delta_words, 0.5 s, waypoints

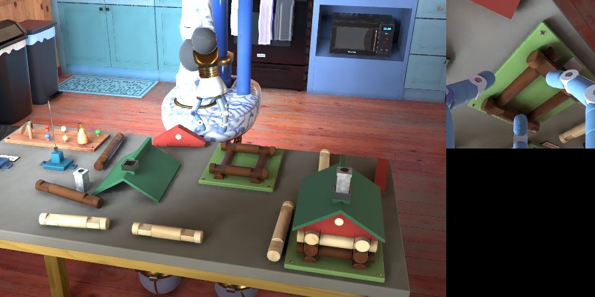R -18 603 1386, 14 98 -14, 99 -14 -2, 67, tips 0 -41 147, 36 20 147, -36 21 147. Base. Camera 710, 0 44 90, 100 0 0

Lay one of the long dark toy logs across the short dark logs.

R left 178 up 15 away 9 tipaway 1 cw 35 tipleft 1 open 1t500500500i500500500m499501500 B500500500
